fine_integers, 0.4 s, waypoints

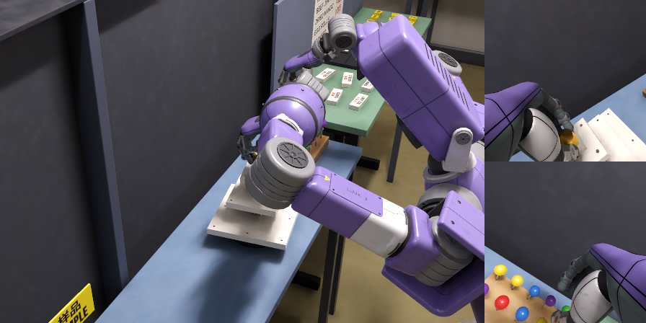R 559 -329 217, 0 0 -100, 100 0 0, 28, tips 15 25 124, 24 68 125, 6 68 125, -10 40 66. L 519 -6 214, -1 0 -100, -100 -7 1, 18, tips 17 -31 124, 23 -63 124, 5 -64 125, -10 -40 60. Camera 50 1063 980, 36 -75 -55, -90 -44 2
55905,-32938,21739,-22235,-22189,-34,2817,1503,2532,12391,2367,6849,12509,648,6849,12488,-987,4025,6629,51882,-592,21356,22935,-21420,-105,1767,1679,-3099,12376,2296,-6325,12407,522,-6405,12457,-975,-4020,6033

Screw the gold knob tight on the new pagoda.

55955,-32923,21697,-22241,-22188,-16,2854,1515,2499,12397,2366,6869,12513,646,6867,12494,-986,4027,6656,51957,-522,21383,12195,-28911,12,333,1461,-4481,11980,2241,-5936,12357,627,-5844,12308,-978,-4202,5630
